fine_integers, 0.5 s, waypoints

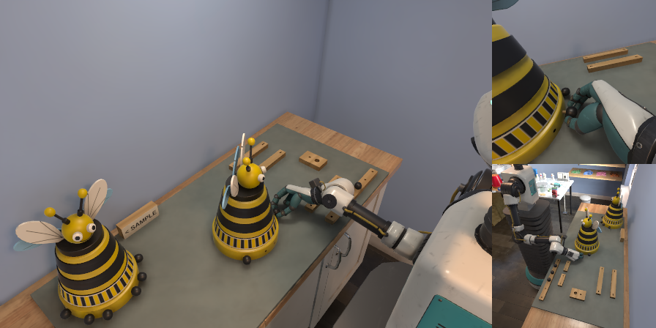R 523 -255 39, 32 66 -68, 91 -41 4, 18, tips 15 29 124, 24 62 125, 6 62 125, -10 43 56, -22 42 51. Base. Camera 46 447 928, 51 -58 -63, -76 -65 -1
52288,-25533,3908,-21335,-14142,-9637,1833,1528,2869,12448,2407,6162,12540,593,6242,12508,-983,4275,5609,-2212,4190,5087,0,0,0

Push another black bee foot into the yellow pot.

52490,-24437,3946,-21339,-14141,-9624,351,1626,3937,12187,2311,5629,12397,584,5819,12333,-997,4218,5651,-2152,4111,5131,-7,19,0
